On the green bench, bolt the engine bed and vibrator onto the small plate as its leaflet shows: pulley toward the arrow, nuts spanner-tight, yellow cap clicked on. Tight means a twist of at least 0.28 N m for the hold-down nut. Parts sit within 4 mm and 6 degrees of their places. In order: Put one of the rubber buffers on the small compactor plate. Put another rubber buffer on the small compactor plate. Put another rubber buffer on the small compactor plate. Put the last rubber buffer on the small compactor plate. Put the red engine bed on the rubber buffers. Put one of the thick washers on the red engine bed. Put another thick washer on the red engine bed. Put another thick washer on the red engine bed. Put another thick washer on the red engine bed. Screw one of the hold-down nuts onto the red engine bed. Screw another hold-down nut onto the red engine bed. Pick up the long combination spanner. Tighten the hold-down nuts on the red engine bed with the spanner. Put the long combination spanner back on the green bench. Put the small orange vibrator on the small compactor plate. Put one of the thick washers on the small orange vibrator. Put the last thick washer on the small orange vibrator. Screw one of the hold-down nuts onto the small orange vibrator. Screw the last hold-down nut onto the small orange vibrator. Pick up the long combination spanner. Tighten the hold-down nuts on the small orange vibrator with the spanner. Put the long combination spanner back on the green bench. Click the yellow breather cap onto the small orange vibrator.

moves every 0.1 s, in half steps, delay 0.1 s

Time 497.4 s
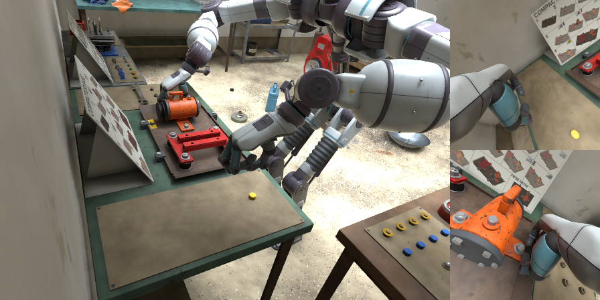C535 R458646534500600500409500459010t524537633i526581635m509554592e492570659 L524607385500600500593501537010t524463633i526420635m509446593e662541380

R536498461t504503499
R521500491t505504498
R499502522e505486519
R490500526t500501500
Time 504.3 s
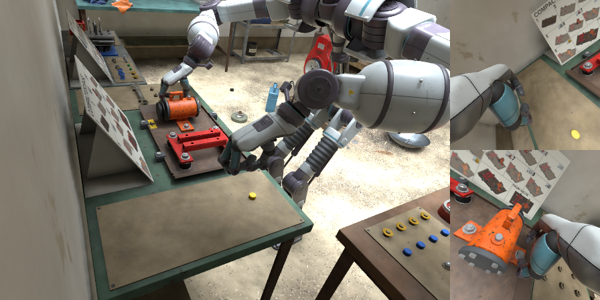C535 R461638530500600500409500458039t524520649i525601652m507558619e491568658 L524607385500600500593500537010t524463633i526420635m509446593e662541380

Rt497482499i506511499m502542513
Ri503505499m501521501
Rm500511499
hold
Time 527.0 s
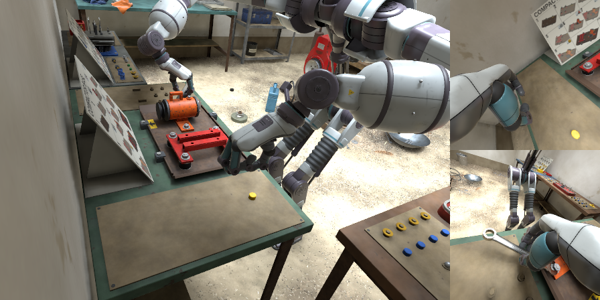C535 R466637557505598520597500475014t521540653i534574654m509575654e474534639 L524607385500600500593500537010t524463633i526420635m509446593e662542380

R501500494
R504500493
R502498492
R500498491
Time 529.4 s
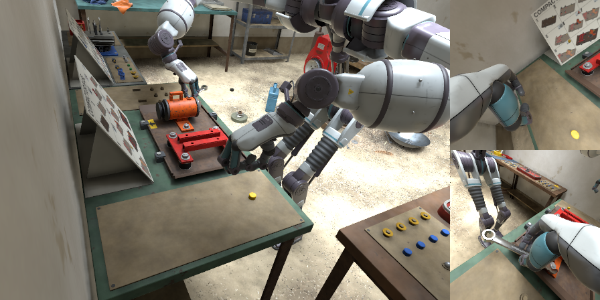C535 R475637549513598516576501435014t520540653i534573654m509575654e478534647 L524607385500600500593500537010t524463633i526420635m509446593e662541380

hold
R507498495500508500500
R509498492500514500500
R510498490498514499500
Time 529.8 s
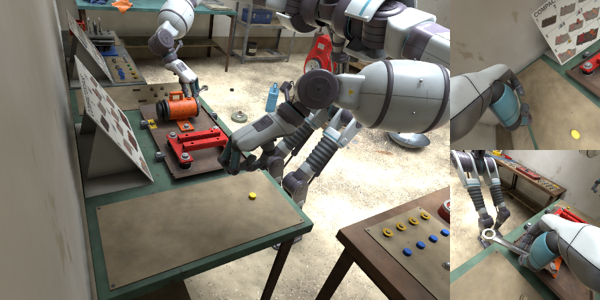C535 R476637549513598516575501434014t521540653i534574654m509575654e479534648 L524607385500600500593500537010t524463633i526420635m509446593e662541380

R509498492498510499500
R508498493500506500500
hold
hold
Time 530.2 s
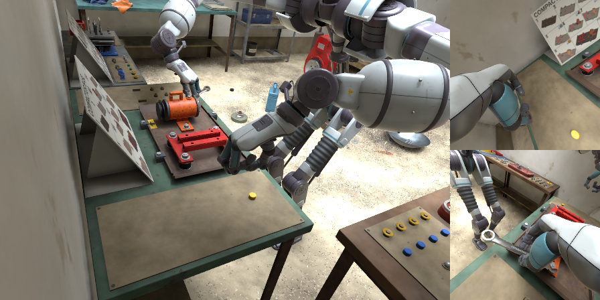C535 R477637548514598515569501428014t521539653i534573654m509575654e480534650 L524607385500600500593500537010t524463633i526420635m509446593e662541380

hold
R499498502498492499500
R494498506498486499500
R498500508500490500500
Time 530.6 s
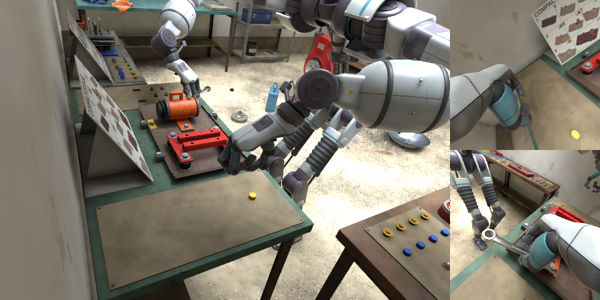C535 R477637548514598515571501430014t521540653i534574654m509575654e479534649 L524607385500600500593500537010t524463633i526420635m509446593e662541380

R501500510
R506500515
R507498516
R508498518e506494510
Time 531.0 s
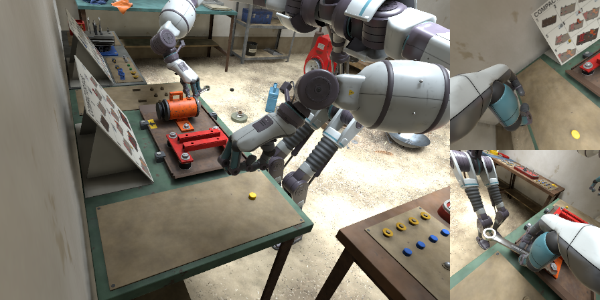C535 R477637550513598515574501433014t522540653i535574654m509575654e480535650 L524607385500600500593500537010t524463633i526420635m509446593e662541380

R508496518
R507490516
R505484512
R503478506
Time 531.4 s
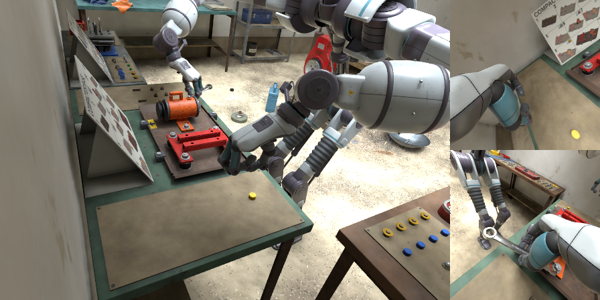C535 R479637554513598515574501433014t522540653i535574654m509575654e482534654 L524607385500600500593500537010t524463633i526420635m509446593e662541380

R499474502
R491478500500504500500
R481484501500512500500
R470490504502522501500
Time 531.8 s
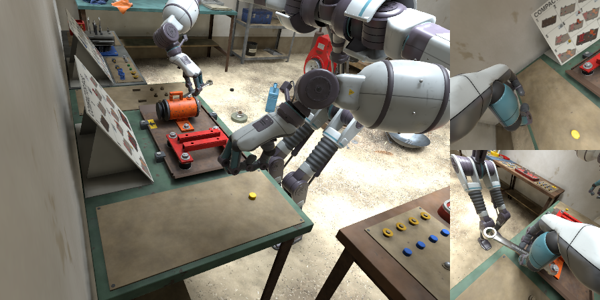C535 R478632554513598515573501432014t522540653i535574654m509575654e483532656 L524607385500600500593501537010t524463633i526420635m509446593e662541380

R464496507501530503500e515494522
R461502508500534504500e517494523
R459502507499536506500e519496527
R459504507501538507500
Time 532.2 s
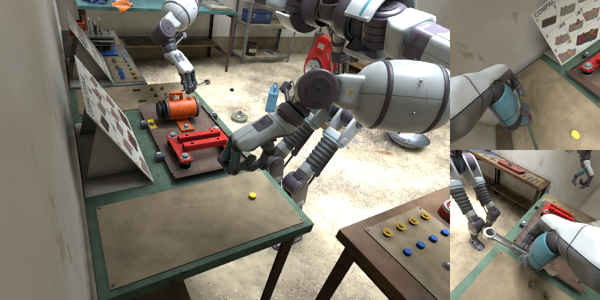C535 R471631556515598513558502418014t522540653i535574654m509575654e486531660 L524607385500600500593501537010t524463633i526420635m509446593e662541380

R459504507501538507500
R458504506499538506500
R459504507500538504500
R459504507500536504500e516496520
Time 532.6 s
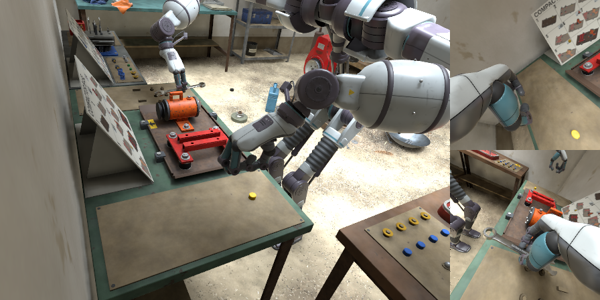C535 R462632557514599509532504405014t522540653i535574654m509575654e490532666 L524607385500600500593501537010t524463633i526420635m509446593e662541380

R459504507499536506500e513490517
R459504507501538507500e515498518
R460504505501538507500e518510521
R460504505501538507500e515510518
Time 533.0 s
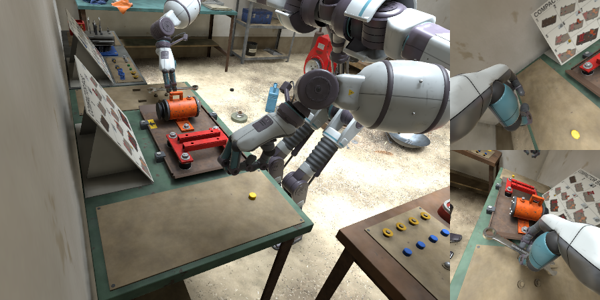C535 R453633558513599506505506400014t522540653i535574654m509575654e493531669 L524607385500600500593500537010t524463633i526420635m509446593e662541380

R461506508499538506500e513506514
R458502506499536506500e508496509
R460504505501536507500e508502509
R460504505501538507500e508508509
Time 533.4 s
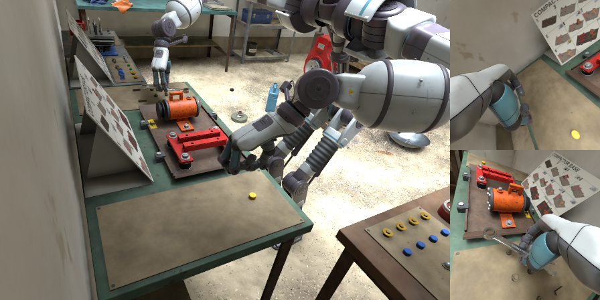C535 R444634559511599503476505403014t522540653i535574654m509575654e495532672 L524607385500600500593501537010t524463633i526420635m509446593e662541380

R460504505501538507500
R459504507502538505500
R459504507502536505500
R459504504501536507500
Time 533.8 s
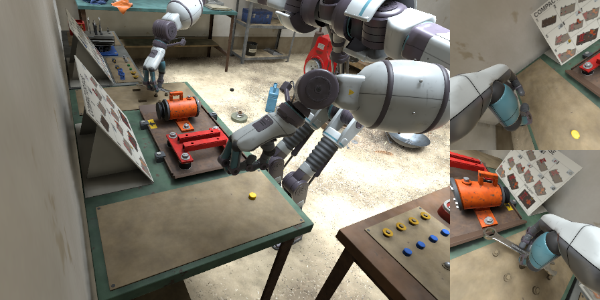C535 R435635561508600501450505414014t522540653i535574654m509575654e496533672 L524607385500600500593500537010t524463633i526420635m509446593e662541380

R459504504501538507500
R460504505501538507500
R460506505501538507500
R460508505502536505500
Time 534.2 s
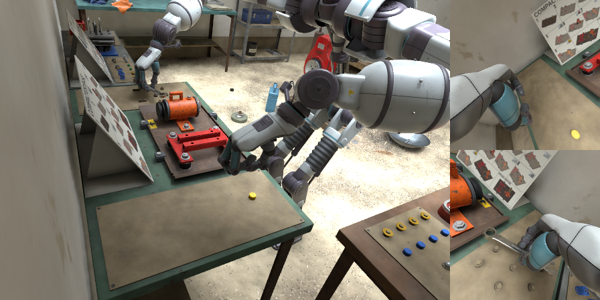C535 R426637562505600500428503431014t522540653i535574654m509575654e495534671 L524607385500600500593500537010t524463633i526420635m509446593e662541380

R463510504502534505500e485504482
R470510504502530505500e487506483
R476510502502524505500
R486514501502516505500
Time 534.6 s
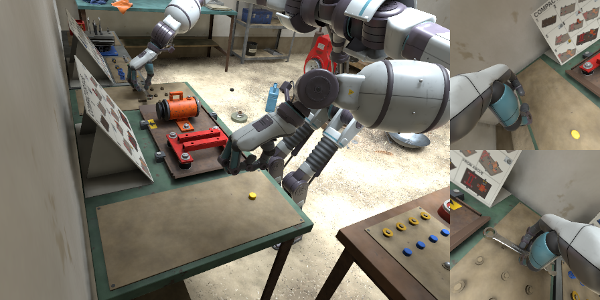C535 R418639563501600499413501451014t522540653i535574654m509575654e492536668 L524607385500600500593500537010t524463633i526420635m509446593e662541380

R493516501503508504500
R497510501
hold
hold
